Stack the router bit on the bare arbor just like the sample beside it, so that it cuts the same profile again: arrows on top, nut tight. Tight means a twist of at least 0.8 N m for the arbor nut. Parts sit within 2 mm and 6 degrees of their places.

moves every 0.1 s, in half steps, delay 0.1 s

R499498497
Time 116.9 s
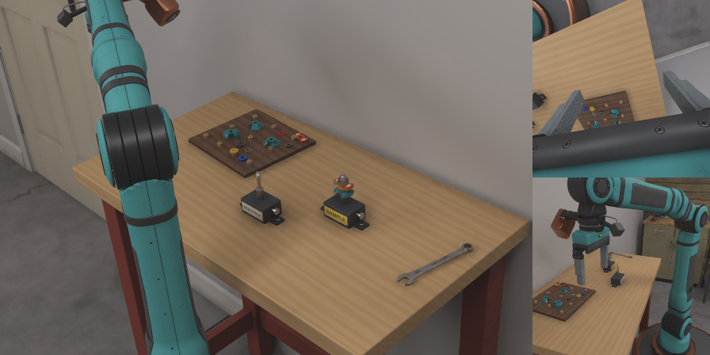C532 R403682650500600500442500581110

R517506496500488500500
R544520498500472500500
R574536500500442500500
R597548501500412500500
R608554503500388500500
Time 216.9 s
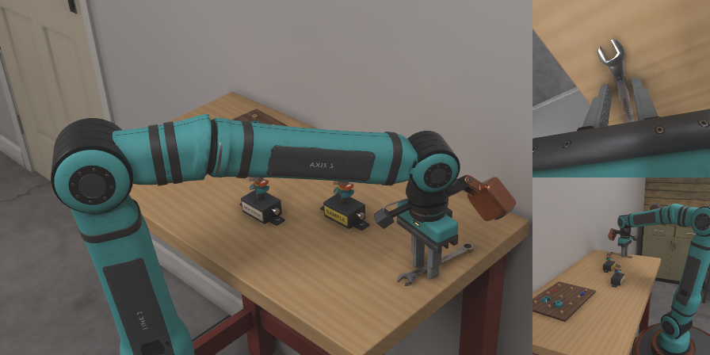C532 R553740533500600500449500586030

hold
hold
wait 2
R491470506
R482442517500498500500
R459416540500496500500
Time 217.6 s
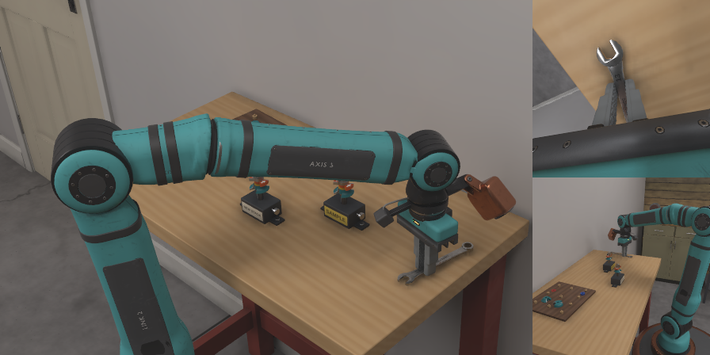C532 R553738533500600500449500586014

R439406565500492500500
R418408585500488500500
R406416597500484500500
R399426604500484500500
R397434607502482501500
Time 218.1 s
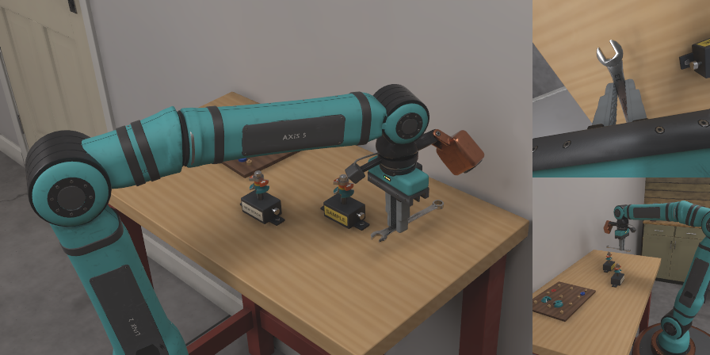C532 R540722547500600499444501583014

R393442610502482501500
R392450611502482501500
R388456614502482501500
R387460615502482501500
R389468616502482501500
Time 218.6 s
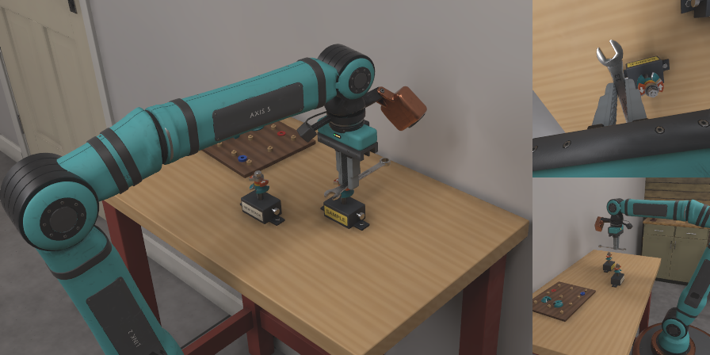C532 R520711568501600499434501575014

R388474618502482501500
R386484617502482501500
R387494615502482501500
R393512610502482501500
R405530598502486501500
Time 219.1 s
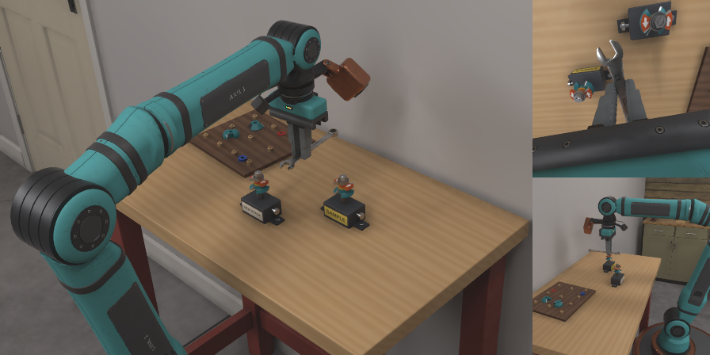C532 R498708591501600499425502567014

R429544573501490503500
R453550546
R476538523
R490524508502498501500
R496508502
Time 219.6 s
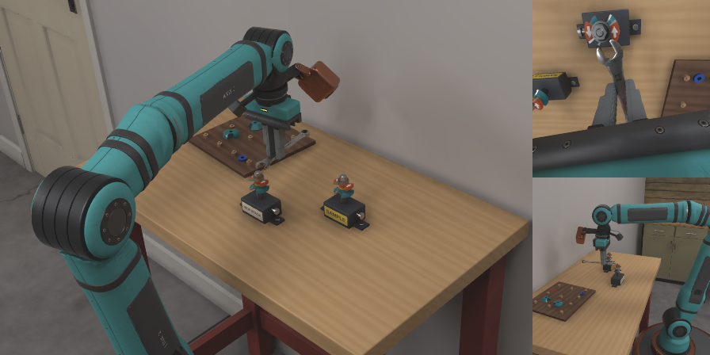C532 R487715603500600499422501562014

hold
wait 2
R498498496
R494498491500498500500
R492496487500496500500
R490496486
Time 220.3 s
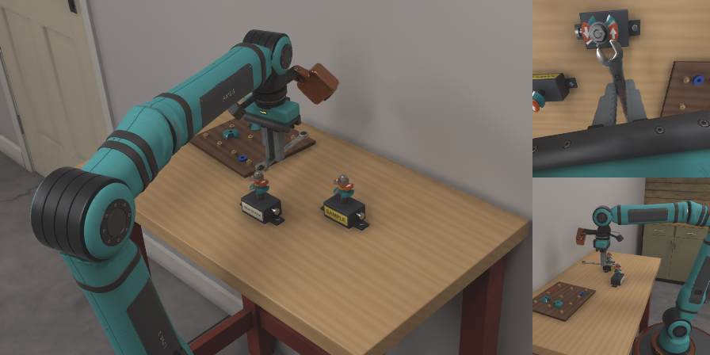C532 R487716602500600500421500562014

R491498485
R493498486
R494498484
R492498483
R494498484
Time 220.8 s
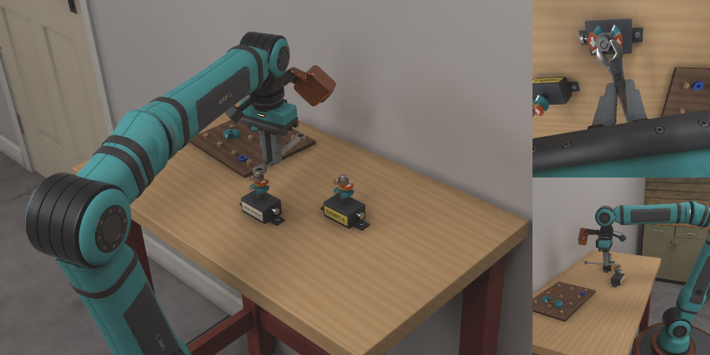C532 R485716600500600499420500560014

R494498487
hold
hold
hold
R503498495501512498500
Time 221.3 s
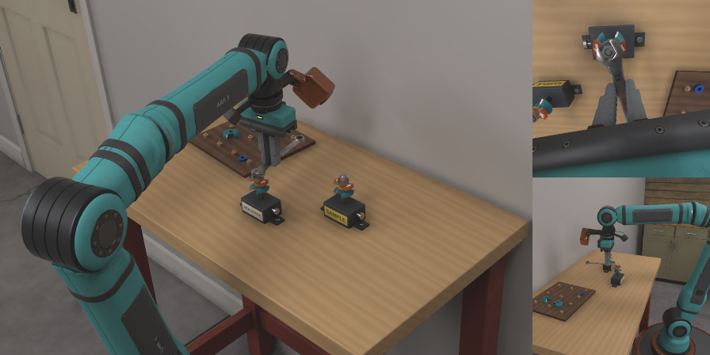C532 R485716598500600499420500561014

R507496493501524498500
R509496489500536500500
R510498488500540500500
R511498486500540500500
R511498486500540500500
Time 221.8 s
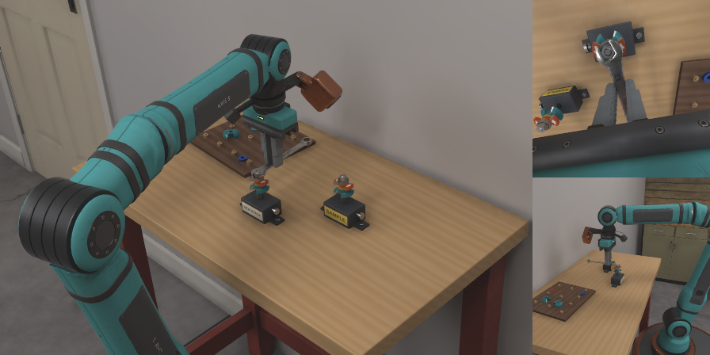C532 R486716597500600500432500573014

R509498487500536500500
R508498488498530499500
hold
R505498492498514499500
hold
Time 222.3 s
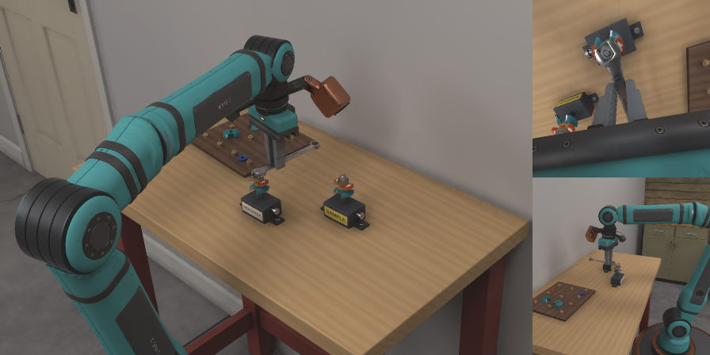C532 R487716595500600500445500584014

hold
hold
R499498497498496499500
R497498501498488499500
R496498502498482499500
R495498504500480500500
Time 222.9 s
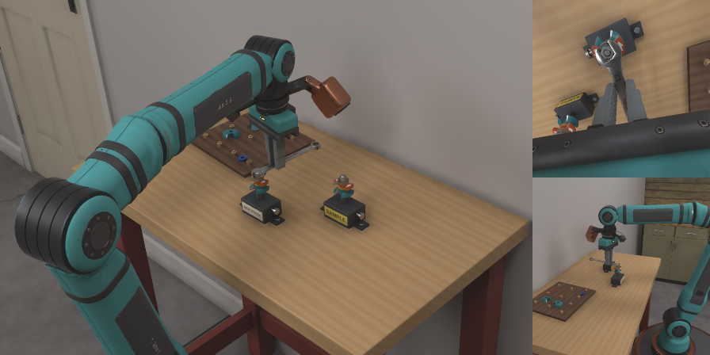C532 R488716595500600500445500583014

R499496509
R504496512
R513496520
R520492525
R527476506
